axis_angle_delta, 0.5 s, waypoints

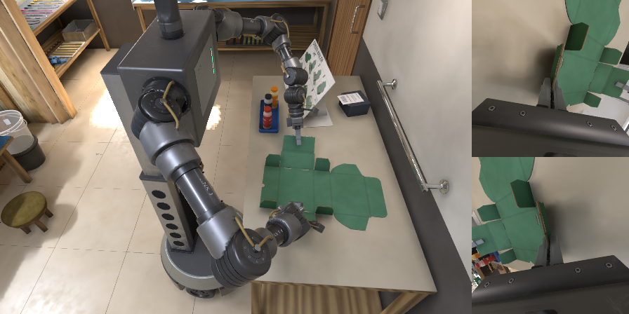R 456 -193 864, 17 51 -85, 0 -86 -51, 3. L 456 205 866, 17 -51 -84, 0 -86 52, 3. Base. Camera 368 -776 1821, -14 66 -74, 99 15 -5

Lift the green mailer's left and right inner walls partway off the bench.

right position: 0.1 2.2 2.2; rotation: 0.84 -0.54 -0.02 0.5; gripper: 0.0
left position: 0.0 -2.2 2.2; rotation: -0.98 0.19 0.02 0.8; gripper: 0.0
base: 0.0 0.0 0.0
